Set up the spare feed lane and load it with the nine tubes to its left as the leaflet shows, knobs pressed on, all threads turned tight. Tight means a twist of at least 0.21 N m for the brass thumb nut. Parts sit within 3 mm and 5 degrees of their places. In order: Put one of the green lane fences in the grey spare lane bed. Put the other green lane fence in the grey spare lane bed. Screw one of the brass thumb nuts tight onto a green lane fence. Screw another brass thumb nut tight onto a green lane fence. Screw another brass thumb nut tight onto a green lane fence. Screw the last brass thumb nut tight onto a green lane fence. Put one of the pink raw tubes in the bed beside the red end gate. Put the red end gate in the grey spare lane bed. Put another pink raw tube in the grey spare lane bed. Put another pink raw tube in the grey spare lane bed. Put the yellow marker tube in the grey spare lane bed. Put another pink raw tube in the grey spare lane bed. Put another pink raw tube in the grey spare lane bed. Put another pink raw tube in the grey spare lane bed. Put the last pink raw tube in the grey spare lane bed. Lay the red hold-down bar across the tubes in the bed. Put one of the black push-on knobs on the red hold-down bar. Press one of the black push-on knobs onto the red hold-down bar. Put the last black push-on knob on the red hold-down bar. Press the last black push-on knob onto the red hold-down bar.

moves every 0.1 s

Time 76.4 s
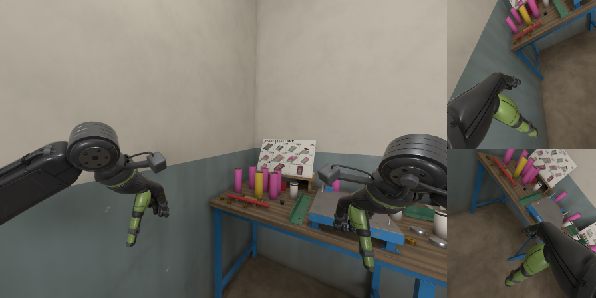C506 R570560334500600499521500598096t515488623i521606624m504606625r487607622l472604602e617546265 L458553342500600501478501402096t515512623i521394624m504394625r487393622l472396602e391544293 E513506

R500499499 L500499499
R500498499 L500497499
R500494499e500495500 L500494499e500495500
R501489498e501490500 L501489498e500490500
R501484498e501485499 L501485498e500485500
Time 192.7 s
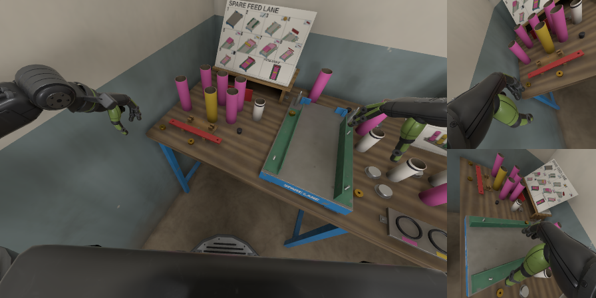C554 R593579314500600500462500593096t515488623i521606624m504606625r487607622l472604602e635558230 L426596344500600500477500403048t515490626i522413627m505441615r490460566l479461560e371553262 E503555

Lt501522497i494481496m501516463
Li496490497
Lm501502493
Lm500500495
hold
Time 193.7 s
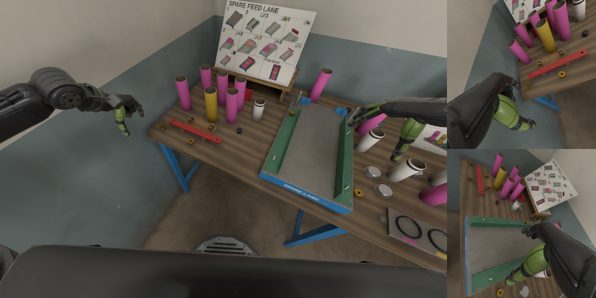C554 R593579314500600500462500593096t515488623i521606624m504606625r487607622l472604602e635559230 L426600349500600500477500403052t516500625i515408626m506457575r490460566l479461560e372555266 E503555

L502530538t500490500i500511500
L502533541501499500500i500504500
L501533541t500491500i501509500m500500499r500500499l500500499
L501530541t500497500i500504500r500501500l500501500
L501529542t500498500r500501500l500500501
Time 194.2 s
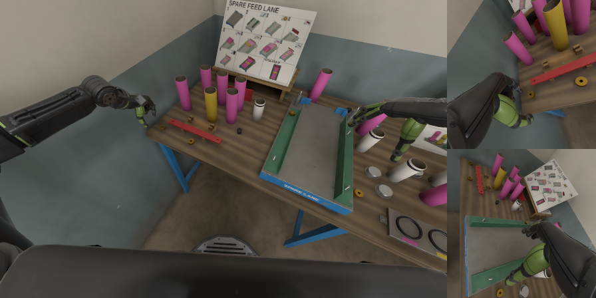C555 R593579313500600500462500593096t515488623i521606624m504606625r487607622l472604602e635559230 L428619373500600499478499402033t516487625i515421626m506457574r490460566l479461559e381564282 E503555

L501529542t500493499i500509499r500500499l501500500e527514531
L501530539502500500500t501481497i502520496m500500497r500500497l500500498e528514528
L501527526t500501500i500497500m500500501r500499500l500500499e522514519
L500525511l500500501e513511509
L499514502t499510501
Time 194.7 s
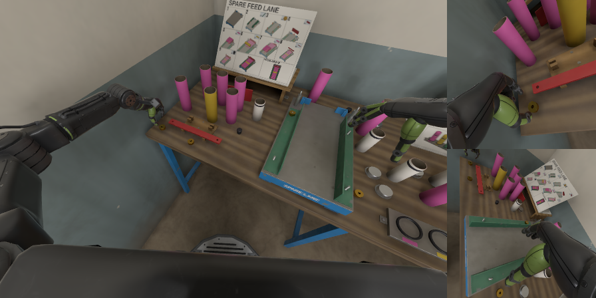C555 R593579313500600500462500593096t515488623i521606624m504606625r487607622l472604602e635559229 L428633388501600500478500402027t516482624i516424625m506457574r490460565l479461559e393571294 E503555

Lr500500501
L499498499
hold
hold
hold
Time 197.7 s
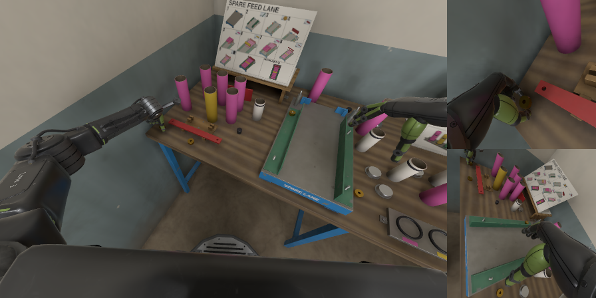C555 R593579313500600500462500593096t515488623i521606624m504606625r487607622l472604602e635559229 L427646388501600500554500416018t515476625i516430626m506457575r490460566l479461560e404580299 E503555

Lt500496500i500506500
Lt500495500i500506500
Lt500499500i500502500
Lt500495498i500506498m500500499r500500499l500500499
Lt500491498i501510497m500500497r500500497l500500497
Lt500489497i501511497l501500497
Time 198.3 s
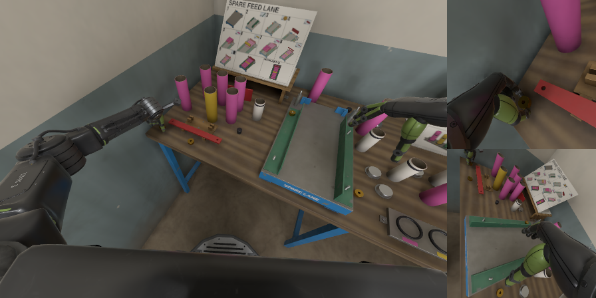C555 R593579313500600500462500593096t515488623i521606624m504606625r487607622l472604602e635559229 L427647388501600500554500416014t515474624i515434625m506457573r490460565l478461558e404580299 E503555

Lm500500497r500500497l501499497
L500496499t501489497m500500497r500500497l501499497
L501485499m500500497r500500497
L504472497500501500500m500500497r500500497l500500498e493487501
L515464492500502501500e493484501
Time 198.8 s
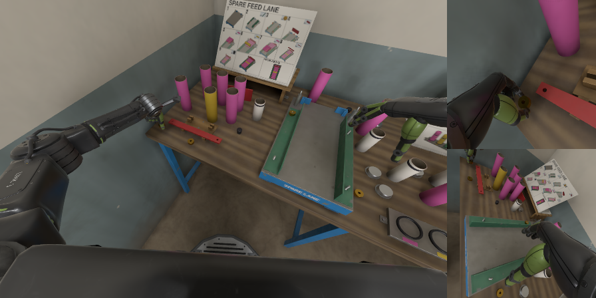C555 R593579313500600500462500593096t515488623i521606624m504606625r487607622l472604602e635559229 L428641387501600500554500416013t515473624i515434625m506456568r490460560l479460554e403577299 E503555

L527462486500503501500m500500497r500499497l500500498e496486503
L538467482500505501500e501490505
L543474480500506501500m500500497l500499498
L546478479499506501500t502490498r499499499
L546481478499506501500
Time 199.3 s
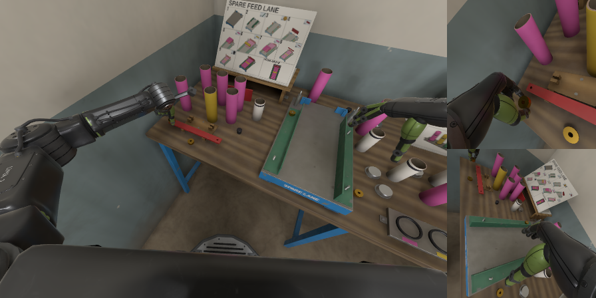C555 R593579313500600500462500593096t515488623i521606624m504606625r487607622l472604602e635559229 L448625378498600501546501411013t515473624i515434625m506456564r490459557l478459551e403573302 E503555

L548484478499507501500m500499498r500499499l500499499
L548486477499507501500e519498512
L548487477499508500500e521496513
L547488477499509500500
L547490477499510500500
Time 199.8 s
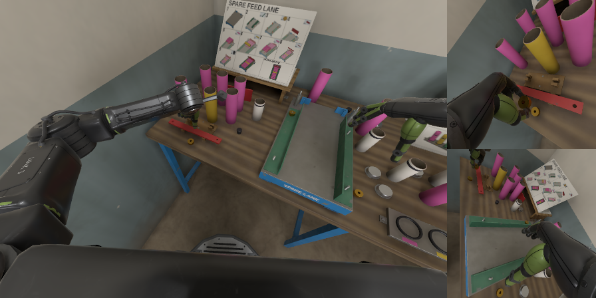C555 R593579313500600500462500593096t515488623i521606624m504606625r487607622l472604602e635559229 L474618366497600500533501406014t516473624i515434625m506455562r490458556l478458551e413572308 E503555

L548491477499510500500
L548491477498511500500e530497512
L548492478498512500500
L548492479498513499500
L548492478498513499500t500490498r499499499
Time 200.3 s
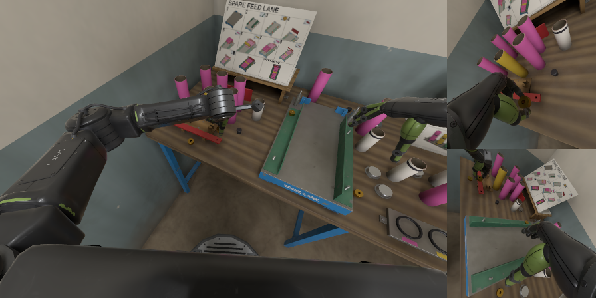C555 R592579313500600500462500593096t515488623i521606624m504606625r487607622l472604602e634559229 L498614355496600498514499401014t516473624i515434625m506455562r490458556l478458551e429572314 E503555

L548491478498513499500
L548491479498513499500e535496505
L548491479498514499500e535493504
L548492479498514499500e536494502
L549495479498515498500e536498499
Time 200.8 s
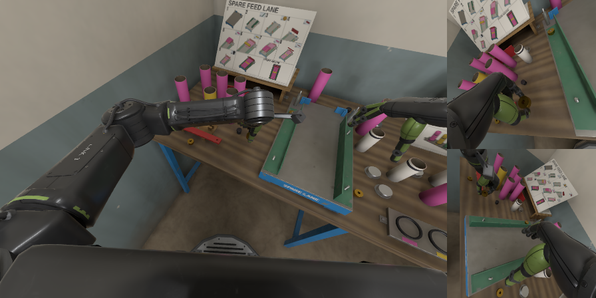C555 R592579313500600500462500593096t515488623i521606624m504606625r487607622l472604602e634559230 L525610343496600495488495401014t515473624i515434625m506455562r490457556l478458550e449570316 E503555

L548498479497516498500e534492499
L542506480497517498500e529483500
L534513483498517498500e521484500
L519519489499513499500
L506521493499508499500
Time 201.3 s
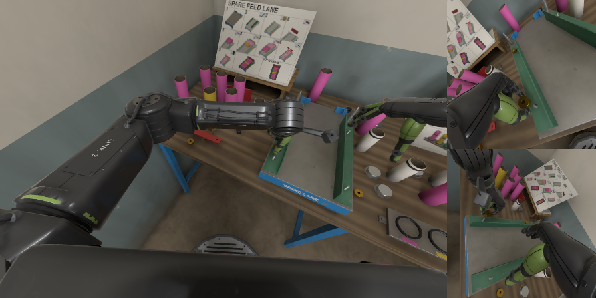C555 R592579313500600500462500593096t515488623i521606624m504606625r487607622l472604602e634558230 L548615333495600492458490410014t515473624i515434625m506455562r490457556l478458550e461565316 E503555

L499513497
L498504499
hold
hold
hold
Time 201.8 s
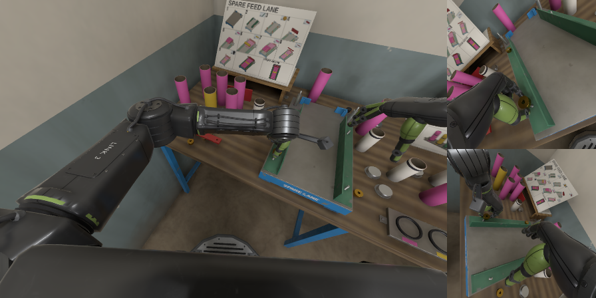C555 R592579313500600500462500593096t515488623i521606624m504606625r487607622l472604602e634558230 L549619332496600491455490411014t515473624i515434625m506455562r490457556l478458550e461568315 E503555

hold
L498498499
L497498499
hold
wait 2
L499500499
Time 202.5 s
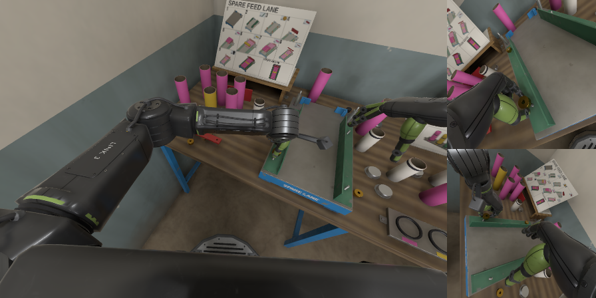C555 R592579313500600500462500593096t515488623i521606624m504606625r487607622l472604602e634558230 L548619332496600491455490411014t515473624i515434625m506455562r490457556l478458550e461568315 E503555

L498502499501501500500
L498504499
L498505498
L499505498
L499504498
